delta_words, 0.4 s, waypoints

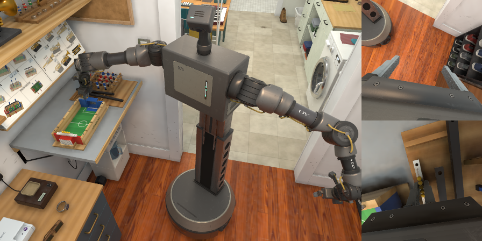R -673 1101 1368, -21 98 5, 23 0 97, 13. L 717 1171 655, 12 90 42, 99 -9 -10, 110. Base. Camera 2074, -1 70 72, 100 2 0

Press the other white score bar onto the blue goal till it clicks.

R up 20 close 13 L right 0 B500500500
